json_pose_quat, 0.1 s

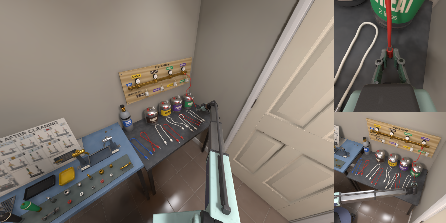R 1119 -278 33, 56 49 -67, 76 -63 17, 15. Head -4 38. Camera 41 165 865, 78 -5 -62, -6 -100 0
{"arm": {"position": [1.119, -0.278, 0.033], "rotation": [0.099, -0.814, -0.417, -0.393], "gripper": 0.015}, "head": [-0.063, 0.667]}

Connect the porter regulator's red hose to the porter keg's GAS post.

{"arm": {"position": [1.118, -0.278, 0.034], "gripper": 0.000}, "head": [-0.066, 0.668]}
